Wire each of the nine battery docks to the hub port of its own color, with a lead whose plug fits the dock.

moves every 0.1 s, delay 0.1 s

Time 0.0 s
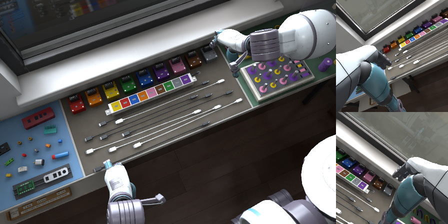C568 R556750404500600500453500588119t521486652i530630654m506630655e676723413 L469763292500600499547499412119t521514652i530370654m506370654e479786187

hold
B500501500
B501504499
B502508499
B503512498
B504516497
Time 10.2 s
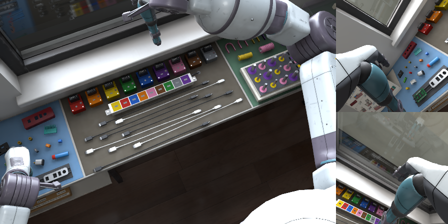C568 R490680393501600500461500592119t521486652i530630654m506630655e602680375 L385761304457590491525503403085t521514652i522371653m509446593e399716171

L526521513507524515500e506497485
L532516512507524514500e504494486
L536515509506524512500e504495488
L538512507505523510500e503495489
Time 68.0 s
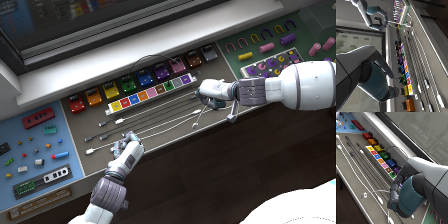C568 R543774371497600498421499561000t524549634i528565636m509556579e676694348 L467776334462566566421515440013t521466654i523418655m509446593e417754181

R536468513500481499500 L546502521500510499500
R537468514500480499500 L546502522500510500500e514523540
R537469514500480500500 L547502522499509500500e516522540
R537469515500481500500 L548501522499509499500e515519541
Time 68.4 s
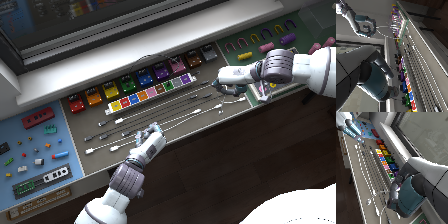C568 R559760376498600499407499536000t524549634i528565636m509556579e690684337 L488777343472565570414515452013t521466654i523418655m509446593e422764197

R537468514500481500500 L547501522500510499500e514515541
R537469514499480499500 L546503521500510499500
R535468514500480499500 L545501521500509500500
R532467513500481499500 L546501522500509500500
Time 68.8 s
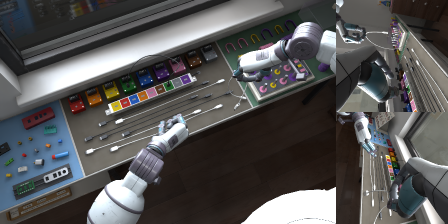C568 R574746382498600499400498508000t524549634i528565636m509556579e697680327 L508777352482566573408515464013t521466654i523418655m509446593e429772215

R525465509500481499500 L547502522500510499500
R516462506500481499500 L547501522500510499500
R507462506500482498500 L545501522499509500500e521506542
R500462507499484498500 L545501523499508500500
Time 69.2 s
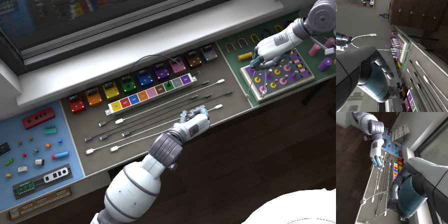C568 R584731385498600501402499480000t524549634i528565636m509556579e699678326 L529778362492566575404515477013t521466654i523418655m509446593e437776233

R496468509499488499500e485490519 L545500524500507500500
R494477512499492499500 L546499524500507499500
R494484514500496499500 L546499524500506499500
R494487514500497499500 L545496526500504500500
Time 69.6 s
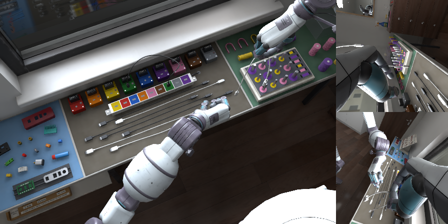C568 R582719389500600500406500465000t524549634i528565636m509556579e693675333 L549778372500566575402515486013t521466654i523418655m509446593e448778251

R495489513 L544496526500503500500
R495489512500498500500 L542496525e536499531
R495489511500498500500 L534497521e532499523
R495490510500498500500 L526497516e524499517
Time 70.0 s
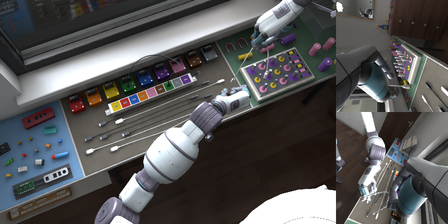C568 R580714395500600500407500462000t524549634i528565636m509556579e688673338 L568776383503566575402515490013t521466654i523418655m509446593e462778267

R496494507 L514499509e513500510
L505499504e505500504
R500499500
L499500499
